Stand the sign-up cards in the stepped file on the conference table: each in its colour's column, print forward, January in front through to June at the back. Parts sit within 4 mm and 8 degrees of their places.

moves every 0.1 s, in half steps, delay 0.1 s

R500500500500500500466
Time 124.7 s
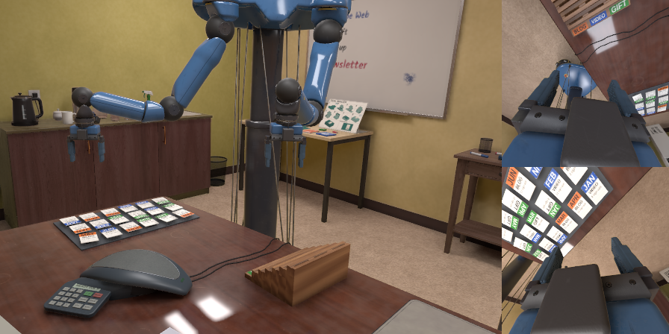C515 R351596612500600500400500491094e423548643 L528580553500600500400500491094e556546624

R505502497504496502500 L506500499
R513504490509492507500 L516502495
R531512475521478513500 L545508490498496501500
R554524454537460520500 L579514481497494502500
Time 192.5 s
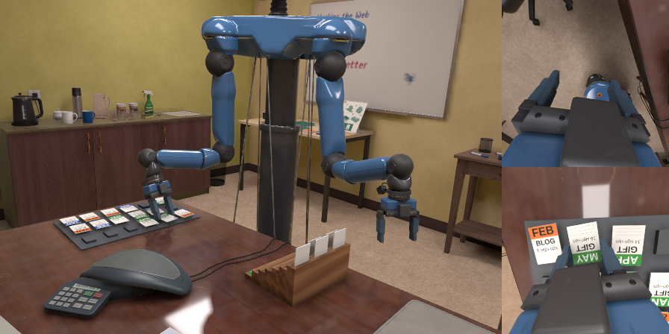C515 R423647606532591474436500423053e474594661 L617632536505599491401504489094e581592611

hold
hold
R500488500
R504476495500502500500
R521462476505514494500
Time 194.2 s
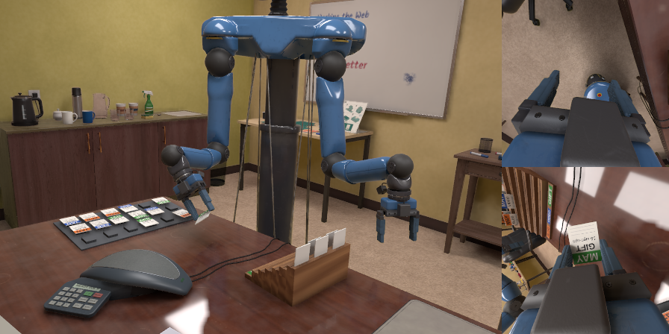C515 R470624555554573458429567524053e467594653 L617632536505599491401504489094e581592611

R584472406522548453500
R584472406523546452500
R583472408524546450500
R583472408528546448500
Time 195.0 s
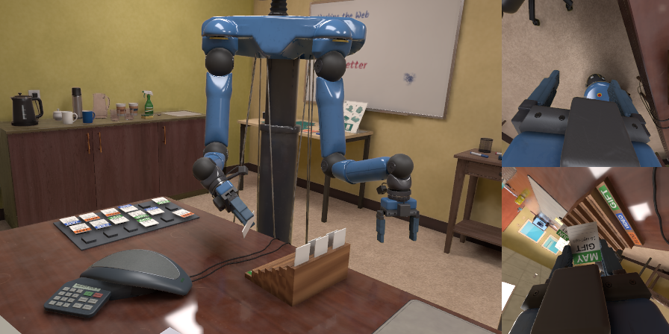C515 R508613514563548440523563574053e470589628 L617632536505599491401504489094e581592611

R579484407539550441500
R576490410538546446500
R570496415532540454500
R555508434521526471500
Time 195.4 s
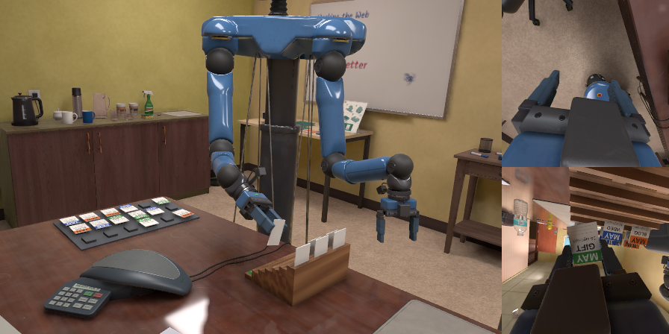C515 R526610495559541430568522570053e478581612 L617632536505599491401504489094e581592611

R539518454510510490500
R519518476504502498500
R503514492
hold
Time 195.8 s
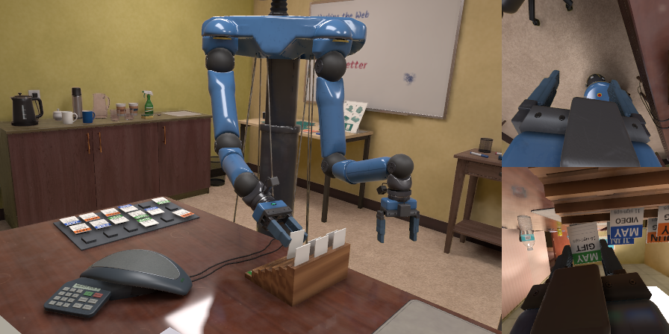C515 R533613486557541429575510566053e482575605 L617632536505599491401504489094e581592611

hold
hold
hold
R498512499
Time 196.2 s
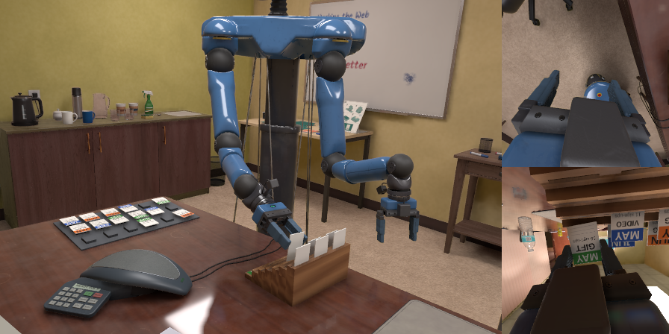C515 R533614486557541429575510566053e481575605 L617632536505599491401504489094e581592611

R497520500
R499518502
R502514501501502498500
R500518500505500494500
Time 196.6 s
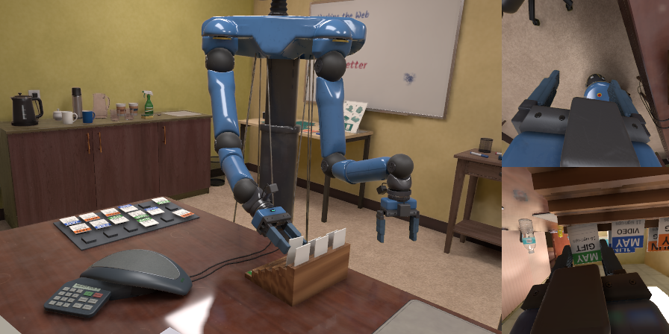C515 R533617486557541429575510566053e482575604 L617632536505599491401504489094e581592611

R497520498509500489500
R495520496509500492500
R497516498508500493500
R497510500
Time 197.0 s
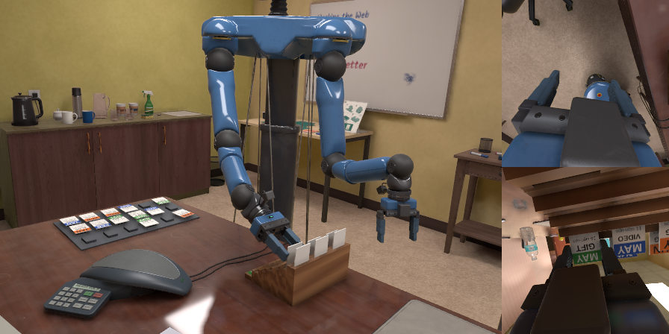C515 R532622485559541431575502566053e481572601 L617632536505599491401504489094e581592611

R500504500
R500502500
hold
hold
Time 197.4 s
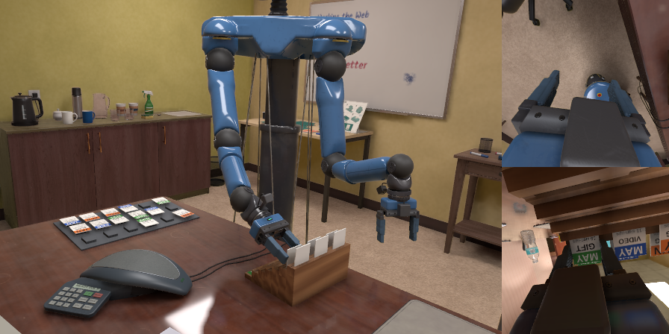C515 R532623485560541431575500566053e481571599 L617632536505599491401504489094e581592611

R500500500500500500510
R500500500500500500507
hold
hold
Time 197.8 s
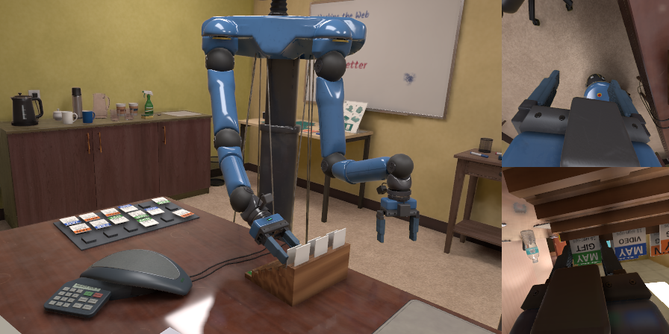C515 R532623485560541431575500566053e481571599 L617632536505599491401504489094e581592611

hold
hold
hold
hold
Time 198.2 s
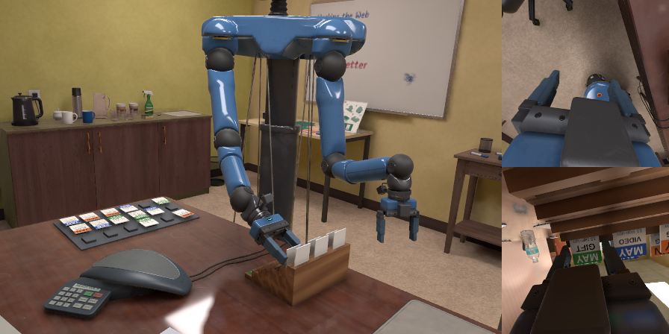C515 R532623485560541431575500566060e481571599 L617632536505599491401504489094e581592611

hold
hold
hold
R495496506
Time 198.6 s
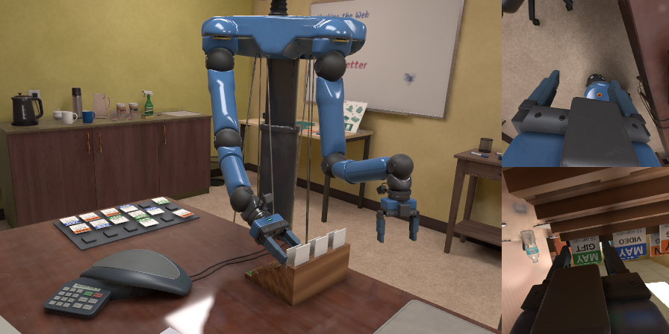C515 R532623485560541431575500566060e481571599 L617632536505599491401504489094e581592611

R485490516497498500500
R460482535492492507500
R435476553488484516500
R414484567480466532500
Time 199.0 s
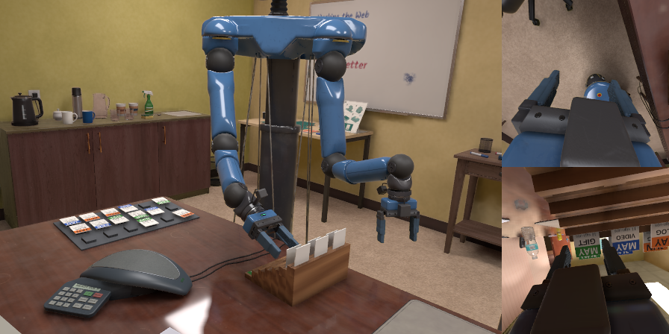C515 R526620491561541432572506569060e478577605 L617632536505599491401504489094e581592611

R403494571470450548500
R396504571467446555500
R394510569467450558500
R393512568470452560500
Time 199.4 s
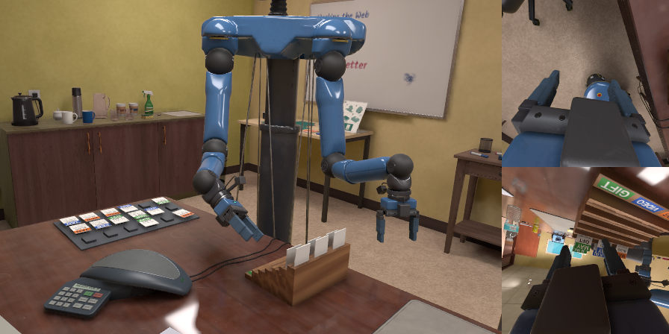C515 R501620508565553446530547583060e467585620 L617632536505599491401504489094e581592611

R390512568472454562500
R387514569473456563500
R385516567475458567500
R385516565478458569500
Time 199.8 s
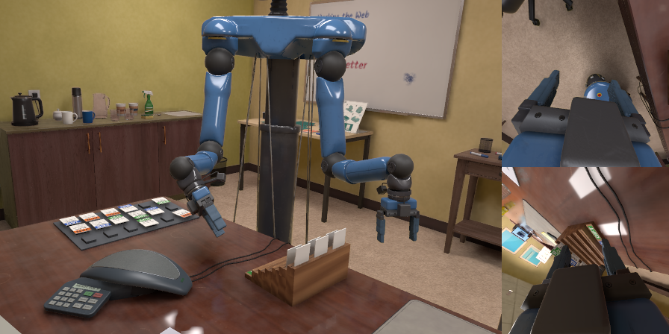C515 R476623523551572452476565572060e463589629 L617632536505599491401504489094e581592611

R384516563481458569500
R382516565488460570500
R382516565495460567500
R379516565503462564500
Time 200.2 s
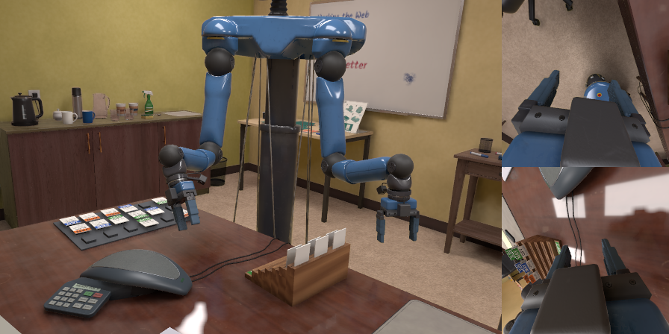C515 R454626536527585455432550553060e462591636 L617632536505599491401504489094e581592611

R381516567513464561500
R381514567520464559500
R381514569526464554500
R382514572535462546500
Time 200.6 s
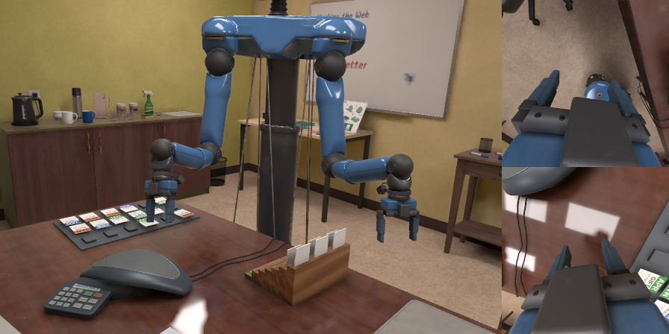C515 R424629553494595471405503530060e461592640 L617632536505599491401504489094e581592611

R383514573546462539500
R383514573552460534500
R383512573557458527500
R386510573559456522500
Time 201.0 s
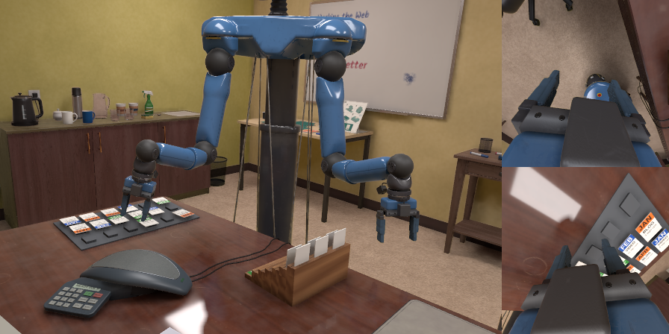C515 R399633569474597502404474495060e455590635 L617632536505599491401504489094e581592611

R388510574562452516500
R388510574562450508500
R389510573560450502500
R393512568552452495500
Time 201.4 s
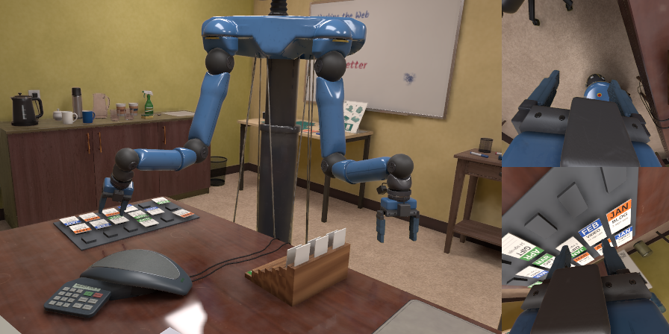C515 R374635586461586532415481450060e446586629 L617632536505599491401504489094e581592611

R402516563543458491500
R424520547529474492500
R451524530515490494500
R476522514
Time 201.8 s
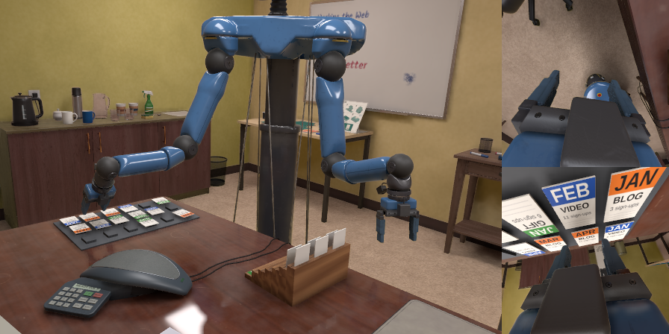C515 R358639596459580543427499432060e438583627 L617632536505599491401504489094e581592611

R492514504
hold
R501500498502500501500
hold
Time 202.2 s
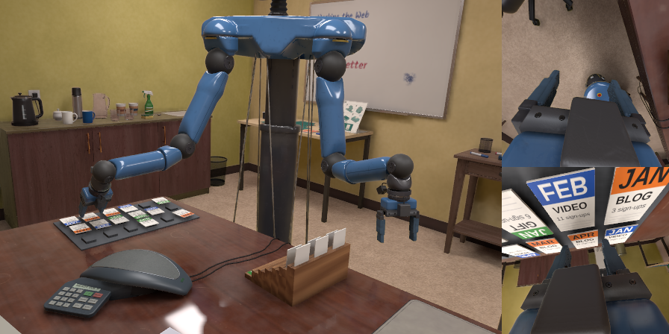C515 R356641597459580544427500432060e437582627 L617632536505599491401504489094e581592611

R500500500
hold
R500506500
R500510503
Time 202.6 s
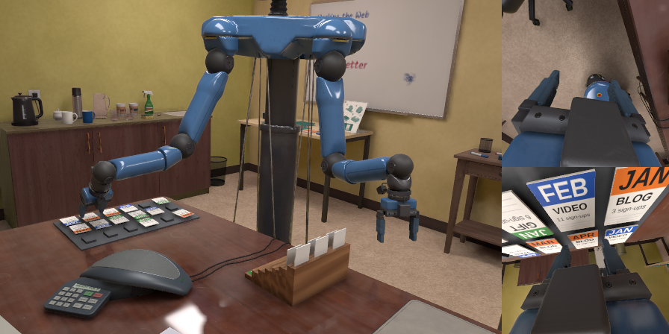C515 R357642597459580544427500432060e437582626 L617632536505599491401504489094e581592611

R500516503
R500522500500500500490
R500516500
R500508500
